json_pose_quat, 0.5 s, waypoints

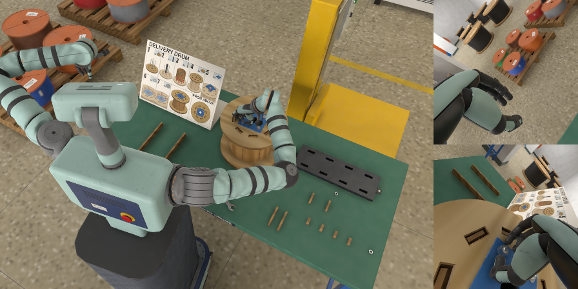R 481 -251 193, 0 -1 -100, 23 97 -1, 12, tips 14 22 91, 15 56 92, 6 37 62. L 398 375 349, 0 0 -100, -41 -91 0, 27, tips 13 -20 104, 18 -59 105, 3 -59 105. Base. Camera -380 -450 1289, 54 20 -82, 33 -95 -1
{"right": {"position": [0.481, -0.251, 0.193], "rotation": [0.000, 0.115, 0.993, -0.005], "gripper": 0.012, "thumb": [0.014, 0.022, 0.091], "index": [0.015, 0.056, 0.092], "middle": [0.006, 0.037, 0.062]}, "left": {"position": [0.398, 0.375, 0.349], "rotation": [0.000, -0.978, 0.209, -0.002], "gripper": 0.027, "thumb": [0.013, -0.020, 0.104], "index": [0.018, -0.059, 0.105], "middle": [0.003, -0.059, 0.105]}, "base": [0.000, 0.000, 0.000]}

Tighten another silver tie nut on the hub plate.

{"right": {"position": [0.480, -0.248, 0.194], "rotation": [0.001, -0.453, 0.891, -0.005], "thumb": [0.014, 0.022, 0.090], "index": [0.015, 0.057, 0.091]}, "left": {"position": [0.398, 0.376, 0.348], "rotation": [-0.001, -0.978, 0.209, -0.002]}}
